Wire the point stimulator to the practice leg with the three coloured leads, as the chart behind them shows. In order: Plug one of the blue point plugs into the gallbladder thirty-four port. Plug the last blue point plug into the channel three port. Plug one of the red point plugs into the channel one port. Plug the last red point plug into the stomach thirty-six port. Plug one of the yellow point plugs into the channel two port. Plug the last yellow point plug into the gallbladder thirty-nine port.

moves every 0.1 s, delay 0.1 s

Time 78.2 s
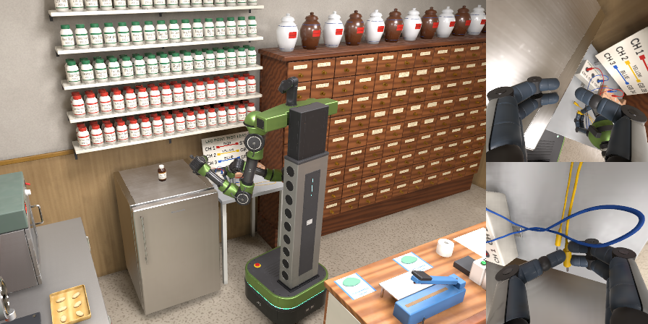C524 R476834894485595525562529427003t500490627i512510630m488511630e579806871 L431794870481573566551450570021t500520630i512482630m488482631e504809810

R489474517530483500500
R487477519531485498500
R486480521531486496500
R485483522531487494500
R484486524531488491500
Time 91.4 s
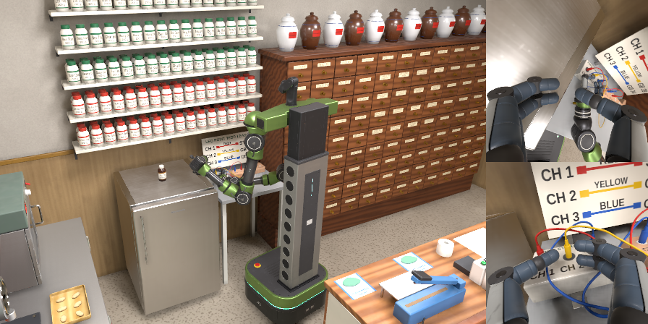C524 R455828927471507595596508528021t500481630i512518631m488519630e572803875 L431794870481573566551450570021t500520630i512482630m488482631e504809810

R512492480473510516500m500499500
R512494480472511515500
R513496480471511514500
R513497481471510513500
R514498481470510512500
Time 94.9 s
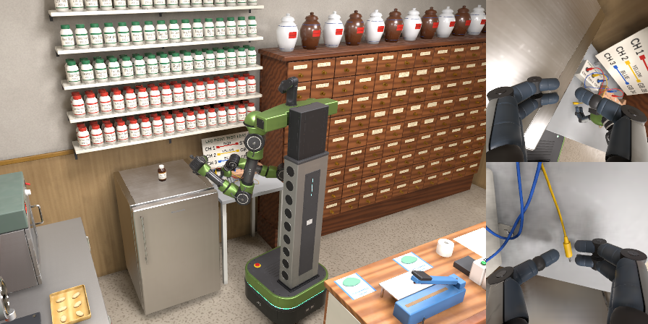C524 R472843901496600502575504434020t500481630i512518630m488518630e572803877 L431794870481573566551450570021t500520630i512482630m488482631e504809810

R501514500
R501510500
R501506500
hold
R502504499i500500501
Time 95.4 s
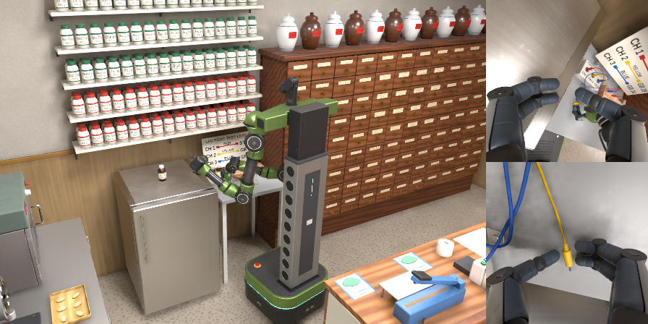C524 R472847901496600502575505434019t500482629i512518630m488518630e573803877 L431794870481573566551450570021t500520630i512482630m488482631e504809810

Rt500499501
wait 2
Rt500504501i500496501m500496501
hold
Ri500496501m500496501
Rt500504500i500496500m500495500
Rt500504500i500496500m500495500
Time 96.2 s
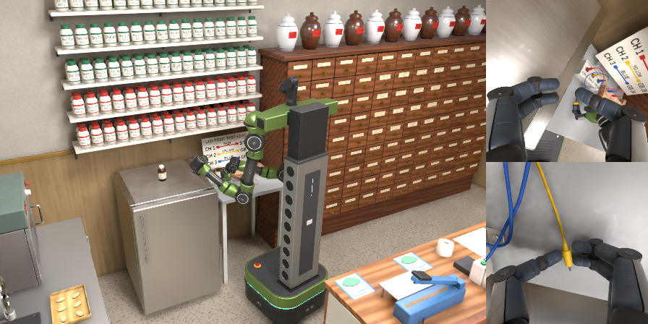C524 R472847901495600502575505434012t500485629i512514630m488514630e573803877 L431794870481573566551450570021t500520630i512482630m488482631e504809810

Rt500504500i500496500m500495500
Rt500499501i500496501m500501500
Rt500501499i500499499m500498499
Rt500507495i500495497m500494496
Rt500513491i500492495m500489494
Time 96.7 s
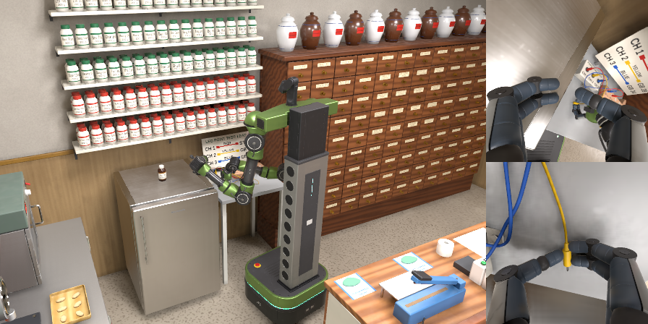C524 R472848901496600502575505434007t500487628i512510630m488512630e573803877 L431794870481573566551450570021t500520630i512482630m488482631e504809810

R502501500t500515491i500491495m500488494
R502497500t500513492i500491495m500489495
R502492500
R501487500
R502480500502498502500
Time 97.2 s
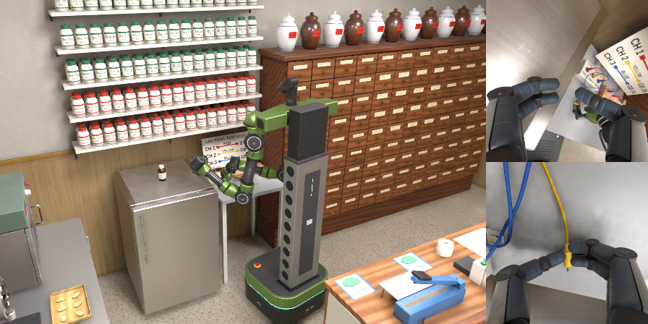C524 R472846901496600502575504434003t500490627i512510629m488511630e573803877 L431794870481573566551450570021t500520630i512482630m488482631e504810810

R503475500507496505500
R507471503513493508500
R512465507518491511500
R520464515523491511500
R529464523527491510500
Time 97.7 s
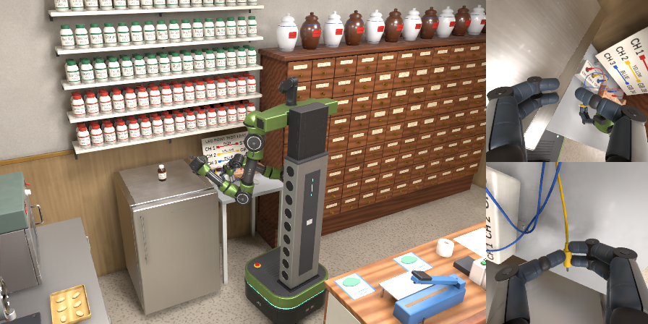C524 R475834903484597520579525444003t500490627i512510629m488511630e581807875 L431794870481573566551450570021t500520630i512482630m488482631e504809810

R537468531531492506500
R542472536533494503500
R543476539534495499500
R543479540534496496500
R542483541533497493500
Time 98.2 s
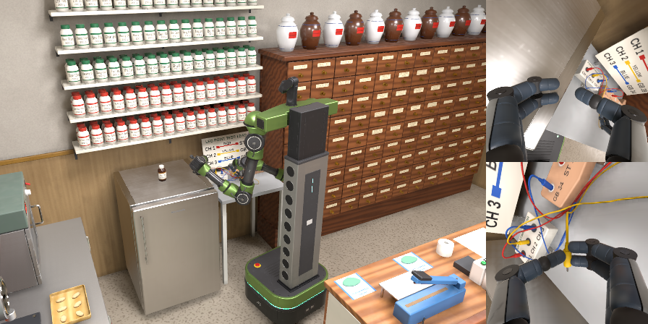C524 R489822917476580555582547467003t500490626i512510629m488511630e598810874 L431794870481573566551450570021t500520630i512482630m488482631e504809810

R541488542532499490500
R539495544531500487500
R537500545530501484500
R536504545529501482500
R534506544528502480500
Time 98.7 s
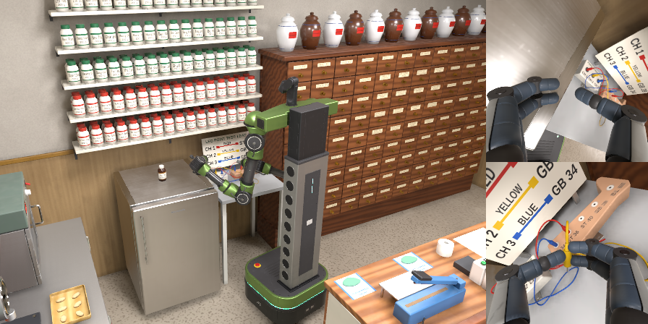C524 R506818936487551585591541490003t500490626i512510629m488511630e613811872 L431794870481573566551450570021t500520630i512482630m488482631e504809810

R533507544527502479500
R530509545525503477500
R526510546523503477500
R521511545520503477500
R515511541517503479500
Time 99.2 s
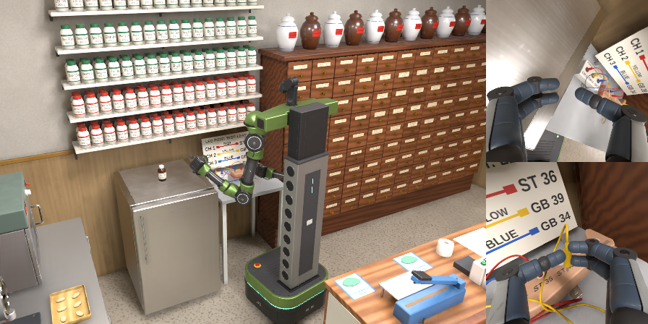C524 R519821956501518598599512497003t500490626i512510629m488511630e617811870 L431794870481573566551450570021t500520630i512482630m488482631e504809810

R510511535514502482500
R506509528510501487500
R504508522
R502504515502500497500
R502502508
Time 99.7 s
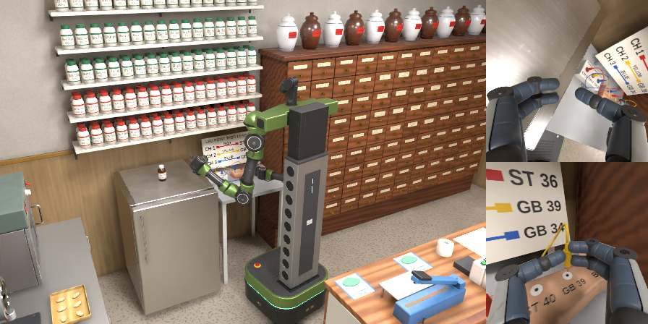C524 R522825970505501600599491495003t500490626i512510629m488511630e612811871 L431794870481573566551450570021t500520630i512482630m488482631e504809810

hold
hold
R501500500
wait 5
R501500498502501501500
R500502497504501502500
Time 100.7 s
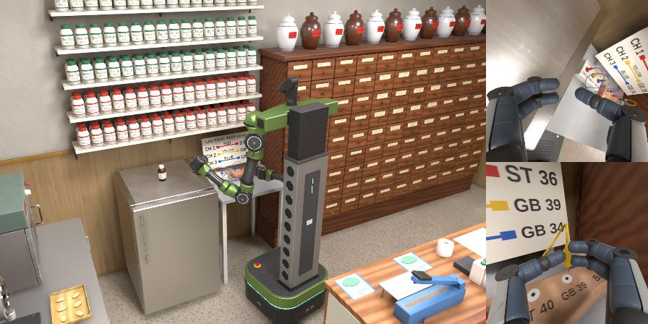C524 R523825971505501600599491495003t500490626i512510629m488511630e611811872 L431794870481573566551450570021t500520630i512482630m488482631e504809810

R500504497504500502500
R500504498
R501505498
R501506499
R501507499
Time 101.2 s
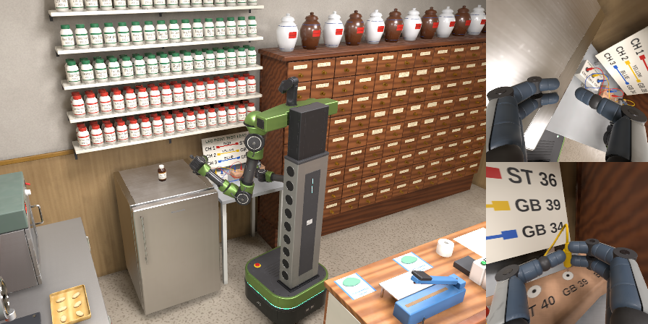C524 R522827970505497600600493494003t500490626i512510629m488511630e611811872 L431794870481573566551450570021t500520630i512482630m488482631e504809810

R501507500
R501507500
R501506500
R501507499
R501509499
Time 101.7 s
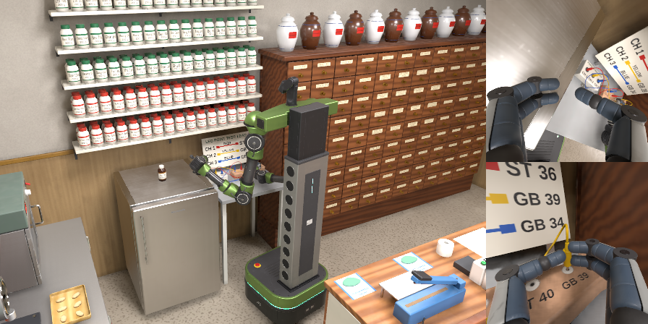C524 R522830970505496600600493494003t500490626i512510629m488511630e610811873 L431794870481573566551450570021t500520630i512482630m488482631e504809810

R501511499
R501512499
R501513499t500510494i500491496m500489494
R501513499
R501512499t500508496i500492496m500490495
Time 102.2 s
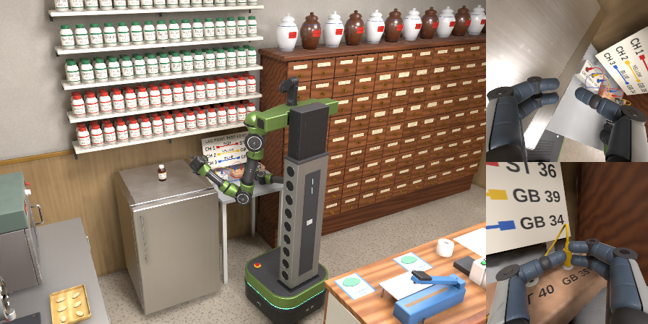C524 R522832970506496600600493494003t500491626i512510629m488511631e609811873 L431794870481573566551450570021t500520630i512482630m488482631e504809810

Rt500505498i500494497m500492496
R502503498t500503499i500495498m500493497
R502499499
R502498499
R501498499t500502499i500497498m500495497
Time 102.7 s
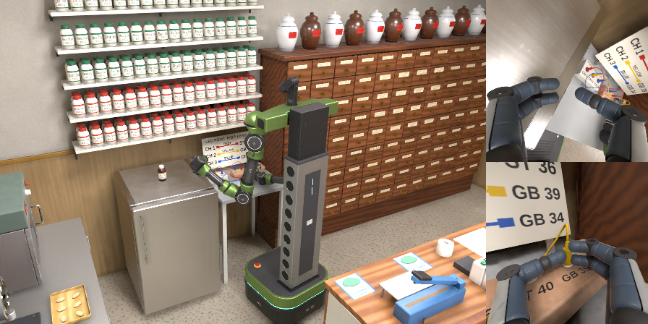C524 R522833970505497600600493494003t500490627i512510631m488511631e610811873 L431794870481573566551450570021t500520630i512482630m488482631e504810810

Rt500501500i500498499m500496498
hold
hold
hold
Rt500501500i500499499m500497498
R501499499t500497501i500503500m500501499
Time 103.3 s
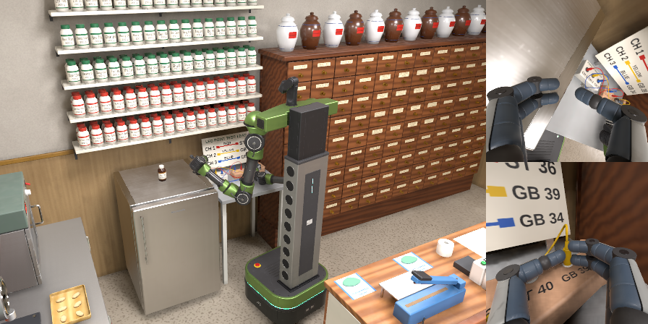C524 R522832970505497600600493494004t500489628i512510630m488511631e610811873 L431794870481573566551450570021t500520630i512482630m488482631e504809810

R501500498t500493501i500507500m500505499
R500500497t500492501i500508500m500507499
R500499491m500506500
R500496484
R499490475498501503500
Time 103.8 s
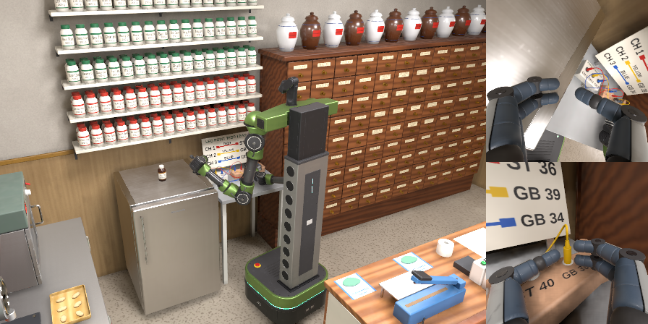C524 R522832967505497600600493494019t500481629i512518630m488518630e611811872 L431794870481573566551450570021t500520630i512482630m488482631e504809810

R498483469496502506500
R493477461492503508500
R489474455489503509500
R484473449484502509500
R482474444481500508500
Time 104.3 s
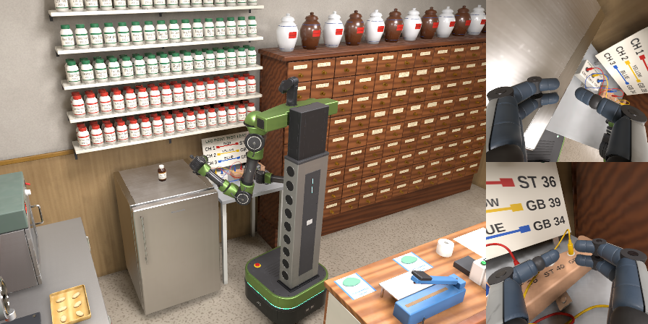C524 R519824953508507599600502492020t500481629i512518630m488518630e614811871 L431794870481573566551450570021t500520630i512482630m488482631e504809810

R480474442477498506500
R480474442475496504500
R480473442474493502500
R480473443473491500500
R481474445474488497500
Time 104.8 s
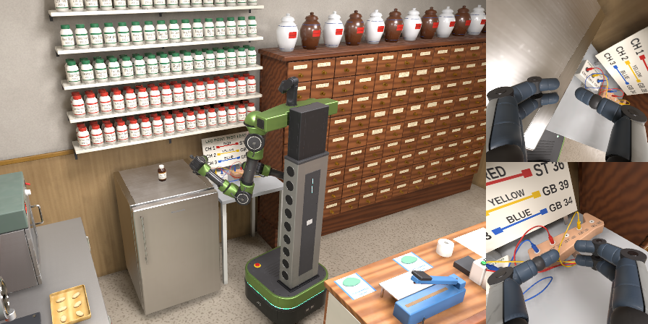C524 R510813926501544590600506496020t500481629i512518630m488518630e611811873 L431794870481573566551450570021t500520630i512482630m488482631e504809810

R483476450476486496500
R486479457481485495500
R488482464484486495500
R491486473489489496500
R494490480492491497500
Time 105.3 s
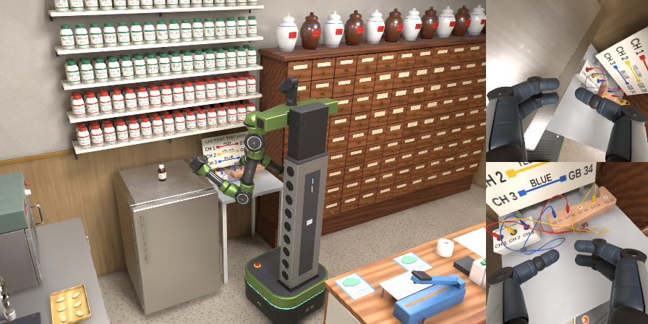C524 R503806909489566574599501514020t500481629i512518630m488518630e604811873 L431794870481573566551450570021t500520630i512482630m488482631e504809810

R497494488495495498500
hold
hold
hold
hold
hold
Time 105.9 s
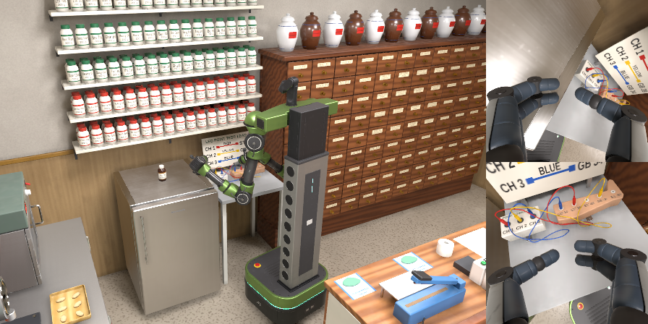C524 R502804905486571569598500520020t500481629i512518630m488518630e600811872 L431794870481573566551450570021t500520630i512482630m488482631e504809810

hold
R502500501
hold
hold
R501500500
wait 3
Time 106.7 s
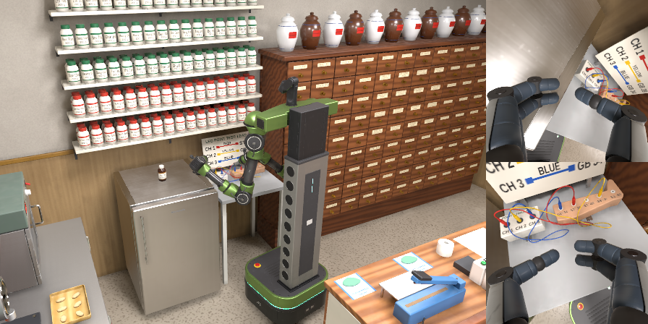C524 R502804905486571569598500520020t500481629i512518630m488518630e600811873 L431794870481573566551450570021t500520630i512482630m488482631e504809810

hold
hold
hold
hold
hold
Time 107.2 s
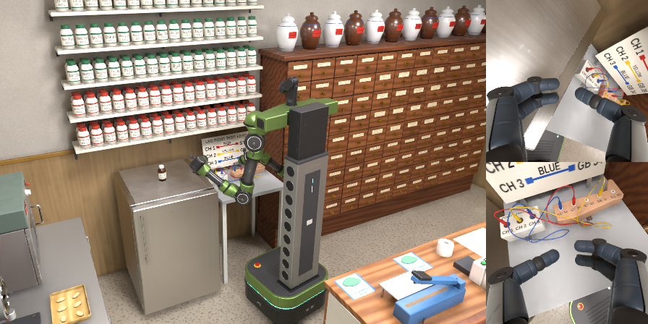C524 R502804905486571569598500520020t500481629i512518630m488518630e600811872 L431794870481573566551450570021t500520630i512482630m488482631e504809810

done
